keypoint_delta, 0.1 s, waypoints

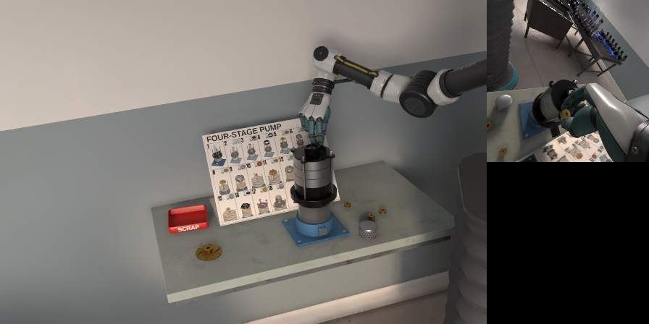R 176 600 1391, -1 100 0, -50 -1 -86, 12, tips 15 34 124, 24 60 125, 6 61 124, -10 42 56, -22 42 51. Base. Camera 880, -4 43 90, 100 9 0

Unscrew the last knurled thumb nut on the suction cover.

R498500499496501490508501511t500505499i499498499m500499499r500500500l500500500 B500501500
